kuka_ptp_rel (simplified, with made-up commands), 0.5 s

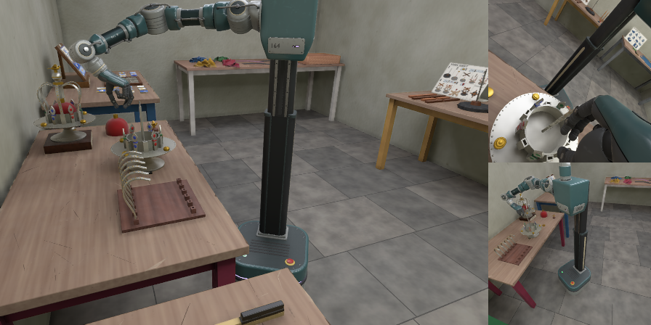R joints 34 88 -57 63 -64 102 27, 272 -590 995, 0 0 -100, -55 83 0, 15, tips 15 32 124, 23 62 125, 6 62 125, -10 40 66, -22 39 59. Torso joints 818. Base. Camera 1393 114 1308, -90 -17 -40, -20 98 3

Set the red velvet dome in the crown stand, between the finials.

PTP_REL {A1 -0.07, A2 -0.12, A3 -0.04, A4 -0.51, A5 -0.01, A6 0.08, A7 -0.47}
GRIP(14.9)
SET_base({forward -6.4, left -19.9, turn_left -1.42})
